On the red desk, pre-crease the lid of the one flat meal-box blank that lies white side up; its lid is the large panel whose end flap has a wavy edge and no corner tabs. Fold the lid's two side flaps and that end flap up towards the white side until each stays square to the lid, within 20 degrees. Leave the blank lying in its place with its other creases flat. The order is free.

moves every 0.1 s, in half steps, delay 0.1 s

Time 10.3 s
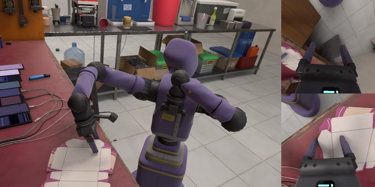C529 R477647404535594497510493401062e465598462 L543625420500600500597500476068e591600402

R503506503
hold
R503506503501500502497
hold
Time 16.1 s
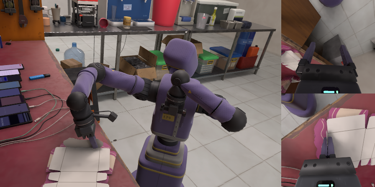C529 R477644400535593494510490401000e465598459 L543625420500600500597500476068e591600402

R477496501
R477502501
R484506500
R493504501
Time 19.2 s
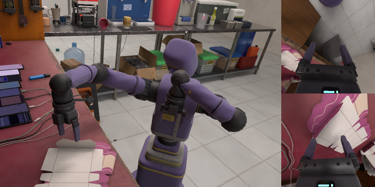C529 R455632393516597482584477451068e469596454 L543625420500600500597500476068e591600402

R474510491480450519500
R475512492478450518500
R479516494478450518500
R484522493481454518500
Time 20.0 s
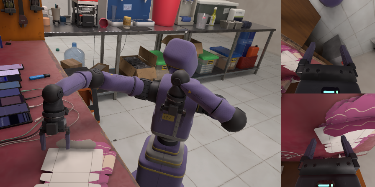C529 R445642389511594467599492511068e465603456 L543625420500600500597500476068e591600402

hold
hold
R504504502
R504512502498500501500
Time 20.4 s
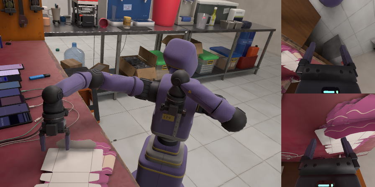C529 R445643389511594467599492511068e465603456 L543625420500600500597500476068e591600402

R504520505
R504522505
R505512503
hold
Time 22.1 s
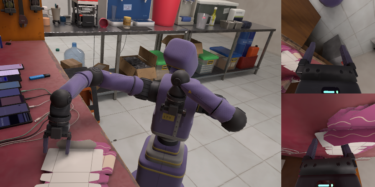C529 R445646389497593464599508511060e463603460 L543625420500600500597500476068e591600402

hold
R501502502499500506500
hold
hold
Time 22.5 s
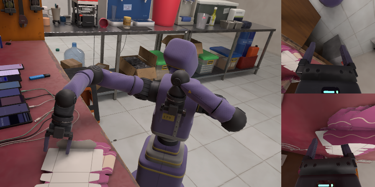C529 R445645389490593464598515511060e463602462 L543625420500600500597500476068e591600402

R500498503502500499508
R498496501502500496500
R501498502501500489500
R504502502502500480500
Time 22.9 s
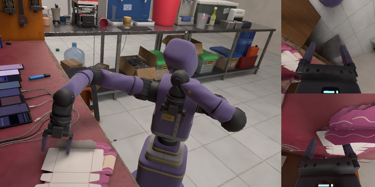C529 R445645389493593465599511511068e463602461 L543625420500600500597500476068e591600402

R505504503502500477500
R505506503502500477500
R504508502501500486500
R503510503501500494500
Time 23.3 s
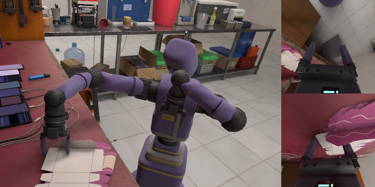C529 R445647389509594466599494511068e464604457 L543625420500600500597500476068e591600402

R503508503500500497500
hold
hold
R503506503501500502484
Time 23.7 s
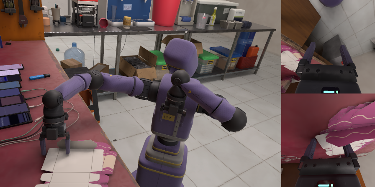C529 R445647389511593466599492511068e464605456 L543625420500600500597500476068e591600402

hold
hold
hold
hold
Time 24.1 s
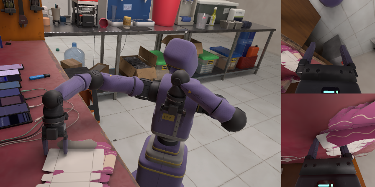C529 R445647389512593466599492511053e464605456 L543625420500600500597500476068e591600402

hold
R504502502499498508500
R503500500500498516500
R503498500498498520500
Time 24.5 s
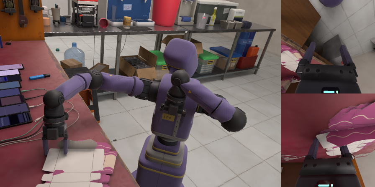C529 R445647389509594466599495512053e464605457 L543625420500600500597500476068e591600402

R504498502498500523500
R504498502498500523500
R504496502498500520500
R504498502497500513500
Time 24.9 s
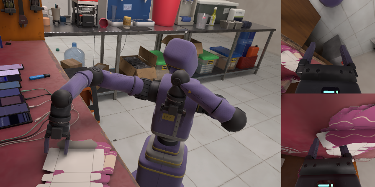C529 R445646389495593465599510512052e463603460 L543625420500600500597500476068e591600402

hold
hold
R500496503502500499516
R500490503502500493500
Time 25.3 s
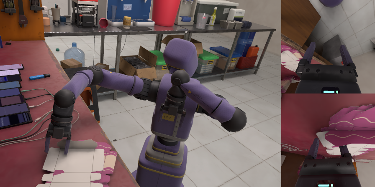C529 R445645389492593464598513512052e463602461 L543625420500600500597500476068e591600402

R507488502503500487500
R511488504503500485500
R508492504499500490500
R505496503
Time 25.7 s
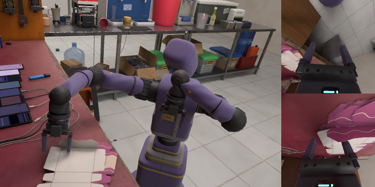C529 R446643389501594466599503512068e464602459 L543625420500600500597500476068e591600402

hold
hold
R509504505501502494500
R515508506501504489500
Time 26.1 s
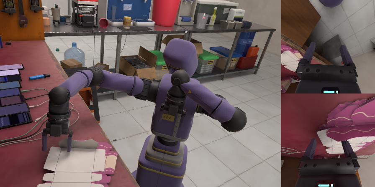C529 R446643389502594465599502512068e464602459 L543625420500600500597500476068e591600402

R511516504502502490500
R505520503502500493500
R505512503
hold
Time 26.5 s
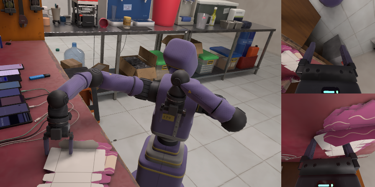C529 R448647389508594467599495511068e463604459 L543625420500600500597500476068e591600402

R503502503
hold
R503502503500500500497
hold
hold
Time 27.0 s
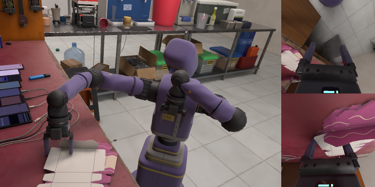C529 R448647389509594466599494511068e463604459 L543625420500600500597500476068e591600402

R503502503500498503497
R501502502500498503497
R504500502499500508497
R504500502499500514497
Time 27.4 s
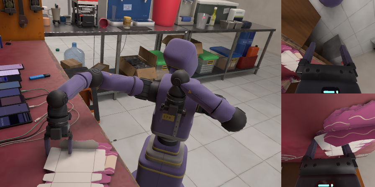C529 R448647389509594466599495511062e463604459 L543625420500600500597500476068e591600402

R504498502498500517497
R504498502499500521497
R504496502498500523497
R504496502498500523497
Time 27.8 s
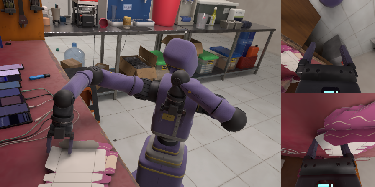C529 R448646389496594465599508511057e463603461 L543625420500600500597500476068e591600402

R504500502499498514500
R503502503
hold
hold
R500502503502500499504
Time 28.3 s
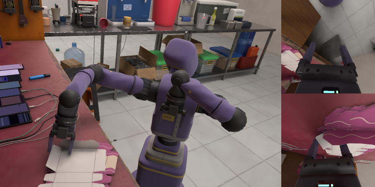C529 R448645389489593464598516511055e463602462 L543625420500600500597500476068e591600402

R498502501502500496500
R498506501501500489500
R501508502502500480500
R501510502502500477500
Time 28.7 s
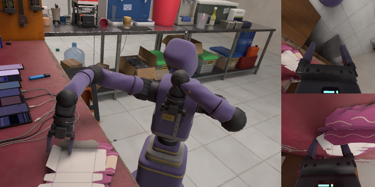C529 R447645389495593464599510511059e463602461 L543625420500600500597500476068e591600402

R501508502503500479500
R503506503503500487500
hold
hold
